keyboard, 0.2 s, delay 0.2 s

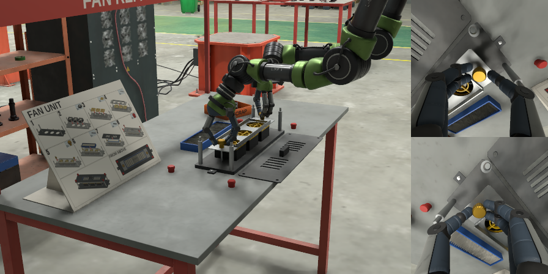R 205 559 1915, 0 100 -1, 39 -1 -92, 18, tips 0 -20 146, 12 16 146, -12 16 146. L 44 560 1609, 1 100 1, -97 1 -23, 26, tips 0 23 145, 12 -20 146, -12 -21 146. Base. Camera 647, 0 32 95, 100 1 0

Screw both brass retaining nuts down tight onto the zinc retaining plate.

R> e22 x18 index 0 -1 0 middle 0 -1 0 L> d1 r1 q22 z7 thumb 0 -1 0 middle 0 -1 1
